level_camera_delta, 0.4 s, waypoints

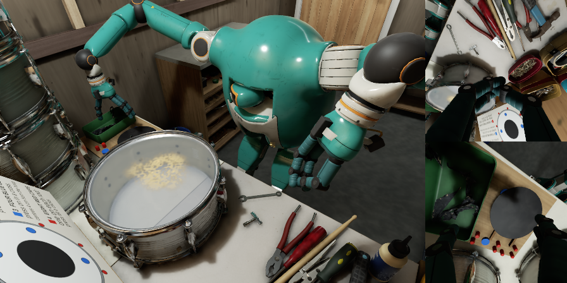R -441 510 820, 11 99 -3, 98 -12 -13, 126, tips 0 -75 145, 12 74 147, -12 74 147. L 137 349 288, -40 91 -7, 2 -6 -100, 0, tips 0 -1 139, 12 7 141, -12 1 145. Base. Camera 1378, -5 64 77, 100 7 0

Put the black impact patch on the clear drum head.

R558505472501549511500t500499500i500500500m500500500 L500500500t500507503i500487507m500493503 B500500500
